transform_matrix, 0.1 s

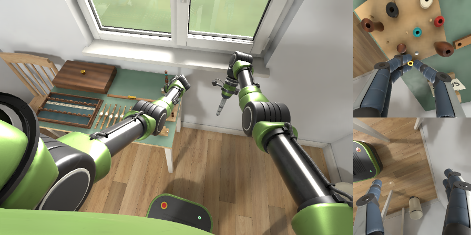R 680 -56 166, 9 1 -100, 99 -14 9, 126, tips 0 -75 146, 12 74 147, -12 74 147. L 688 236 25, 0 0 -100, 38 92 0, 2, tips 0 11 146, 12 -9 147, -12 -8 147. Camera 100 21 913, 48 15 -86, 29 -96 0
right matrix: 0.142 0.986 0.092 0.680 0.989 -0.144 0.013 -0.056 0.026 0.089 -0.996 0.166; gripper: 0.126; thumb: 0.000 -0.075 0.146; index: 0.012 0.074 0.147; middle: -0.012 0.074 0.147
left matrix: -0.923 0.385 0.004 0.688 0.385 0.923 0.002 0.236 -0.003 0.003 -1.000 0.025; gripper: 0.002; thumb: 0.000 0.011 0.146; index: 0.012 -0.009 0.147; middle: -0.012 -0.008 0.147

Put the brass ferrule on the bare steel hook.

right matrix: 0.142 0.986 0.092 0.681 0.989 -0.144 0.013 -0.056 0.026 0.089 -0.996 0.166
left matrix: -0.923 0.386 0.002 0.687 0.386 0.923 0.000 0.236 -0.002 0.001 -1.000 0.031; gripper: 0.000; thumb: 0.000 0.008 0.145; index: 0.012 -0.007 0.146; middle: -0.012 -0.006 0.146
